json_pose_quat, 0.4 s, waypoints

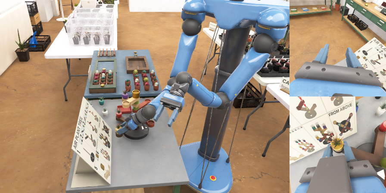R 639 -283 110, 37 -63 -68, -87 -50 0, 38. L 696 45 383, 85 15 -50, 17 -99 0, 56. Base. Camera 1343 476 989, -65 -54 -53, -65 76 2
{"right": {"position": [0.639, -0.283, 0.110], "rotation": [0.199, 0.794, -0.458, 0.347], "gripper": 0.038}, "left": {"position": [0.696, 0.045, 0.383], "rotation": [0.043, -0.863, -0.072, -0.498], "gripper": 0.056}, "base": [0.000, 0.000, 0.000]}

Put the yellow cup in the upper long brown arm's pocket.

{"right": {"position": [0.637, -0.281, 0.107], "rotation": [0.215, 0.782, -0.451, 0.373], "gripper": 0.030}, "left": {"position": [0.696, 0.046, 0.383]}}
